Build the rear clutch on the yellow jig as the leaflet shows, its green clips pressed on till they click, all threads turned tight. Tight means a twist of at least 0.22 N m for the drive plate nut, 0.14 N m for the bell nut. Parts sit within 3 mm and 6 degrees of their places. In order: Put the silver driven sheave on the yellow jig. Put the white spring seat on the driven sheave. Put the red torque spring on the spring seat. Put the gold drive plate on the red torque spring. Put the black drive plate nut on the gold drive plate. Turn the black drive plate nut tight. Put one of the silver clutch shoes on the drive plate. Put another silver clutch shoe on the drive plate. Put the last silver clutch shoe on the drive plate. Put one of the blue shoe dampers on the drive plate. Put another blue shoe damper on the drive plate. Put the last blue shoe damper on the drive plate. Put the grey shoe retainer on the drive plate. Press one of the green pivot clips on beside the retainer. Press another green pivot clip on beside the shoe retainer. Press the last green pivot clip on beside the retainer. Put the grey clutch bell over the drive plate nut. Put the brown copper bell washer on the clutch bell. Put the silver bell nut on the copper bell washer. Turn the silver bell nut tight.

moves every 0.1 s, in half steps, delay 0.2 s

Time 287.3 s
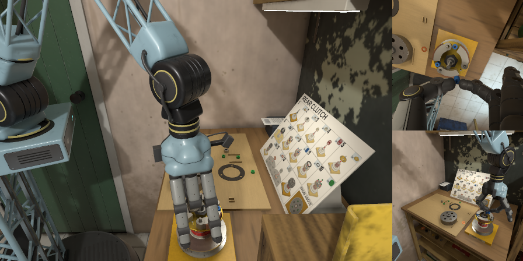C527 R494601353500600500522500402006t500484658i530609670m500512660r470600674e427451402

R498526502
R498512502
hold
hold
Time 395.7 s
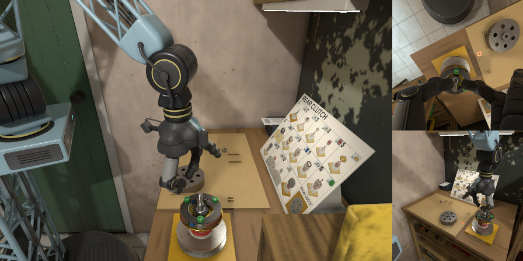C527 R491595368502600503548497588015t500480658i530623659m500517660r470624657e407446385

hold
R500500500i500504497
hold
R500500500500498500500i500502498
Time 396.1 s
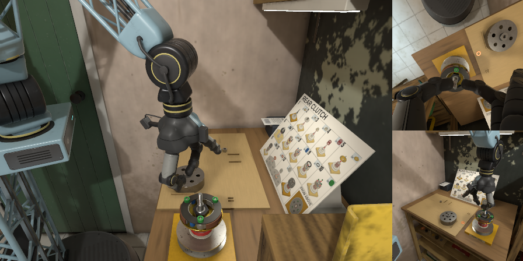C527 R491593368502600503548497588015t500480658i530623659m500517660r470625657e407446386

Rt500497503i500499501m500504504r500498502
Rt500481515i500489509m500520515r500490509
Rt500456521i500477516m500547521r500478516
Rt500439515i500473517m500562513r500471518
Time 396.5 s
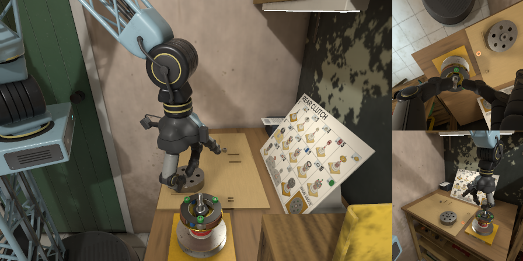C527 R491594368502600503547497588026t500475663i530622660m500524666r470622659e407446385

Rt500448504i500477512m500546503r500477512
hold
Rt500484495i500493503m500512497r500498499
Rr500500499
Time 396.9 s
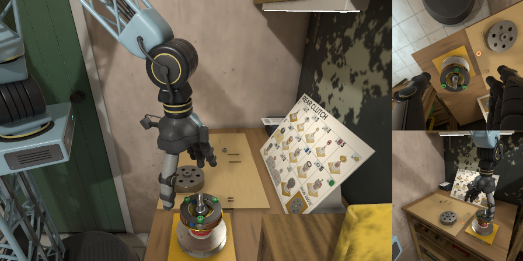C527 R491594368502600503547497588146t500415678i530593677m500583680r470590679e407446385

Ri500498501m500503499
R498490502500502500500t500501499i500495500m500496499r500496500
R499476506500504500500t500505500i500492500m500492500r500493500
R500466527500508500500t500505500i500496500m500496500r500490500
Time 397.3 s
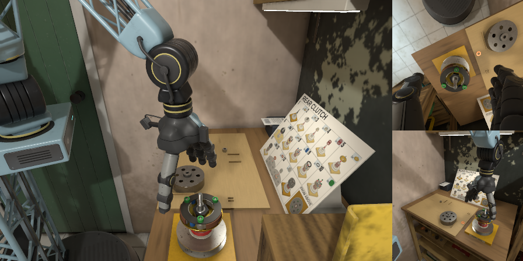C527 R491593368502600503548497588152t500409676i530589678m500588678r470589678e406445386

R500464555500512500500t500504500i500496500m500495500r500496500
R500480582498516502500t500503500i500496500r500497500
R498504601498518502500t500503500
R499530605500520502500t500503501i500499500m500499500
